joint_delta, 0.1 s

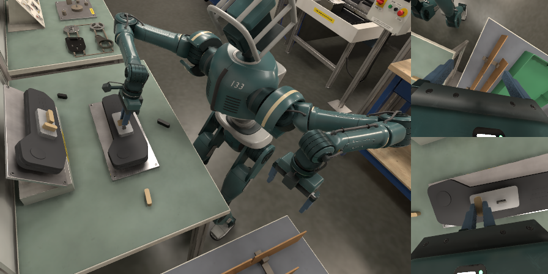R joints 106 50 -100 123 -98 85 86, 430 -191 118, 29 -7 -95, -23 -97 0, 15. L joints 47 121 -27 128 121 -95 20, 238 415 222, 0 0 -100, 0 100 0, 110. Torso joints 383. Base. Camera 738 535 881, -49 -47 -73, -76 63 11

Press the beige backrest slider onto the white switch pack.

R495498498499494496501485 B500500500
